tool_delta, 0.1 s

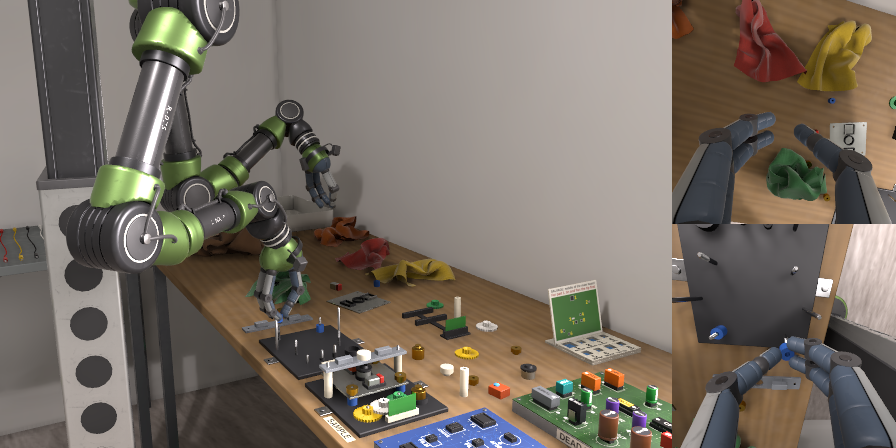R -120 463 1259, -6 100 -4, -77 -7 -63, 6, tips 0 -11 145, 12 12 147, -12 12 147. L -28 325 1699, 24 96 14, 58 -3 -81, 20, tips 0 20 146, 12 -18 147, -12 -18 147. Base. Camera 1330, 0 22 98, 100 2 0

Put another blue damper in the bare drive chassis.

R500500502500500500494t500503498i500498500m500497499 L500500500500500500499t500500500i500500500m500500500
